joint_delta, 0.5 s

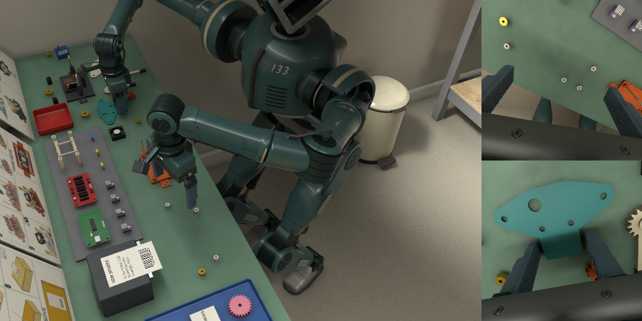R joints -47 103 45 120 -84 82 56, 367 -356 835, 0 0 -100, -29 -96 0, 56. L joints 109 28 -89 79 -75 103 -127, 508 134 990, 0 0 -100, 0 -100 0, 110. Torso joints 258. Base. Camera 899 772 1839, -47 -51 -72, -75 66 2

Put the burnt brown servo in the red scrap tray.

R581496522387555607387474 L500500500499500500500500
